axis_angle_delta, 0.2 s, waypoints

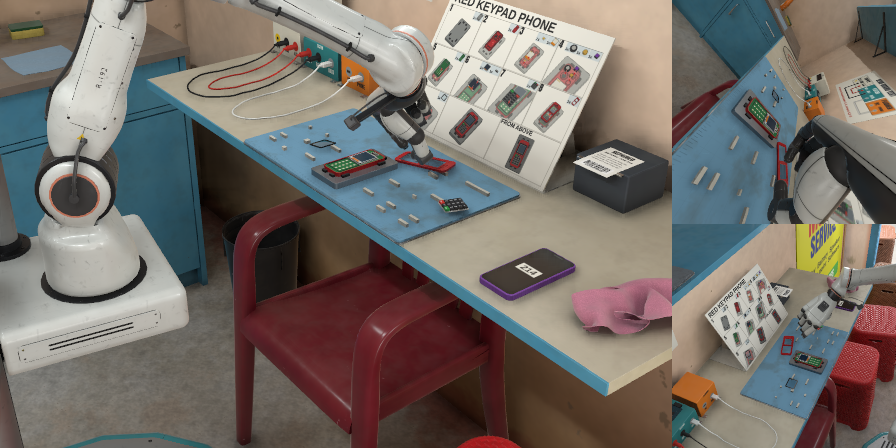R 652 -19 76, 45 -2 -89, 6 100 1, 19, tips 24 38 155, 24 95 157, 9 62 105, -14 57 94, -30 56 84. Base. Camera -131 -1332 791, 37 79 -49, 90 -44 -2

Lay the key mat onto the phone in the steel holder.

position: 0.7 -4.3 -0.2; rotation: -0.02 0.82 -0.57 6.1; thumb: 0.0 0.0 0.1; index: 0.0 0.0 0.0; middle: 0.0 0.0 0.0; ring: 0.0 0.0 -0.1; little: 0.0 0.0 0.0
base: 0.0 0.0 0.0
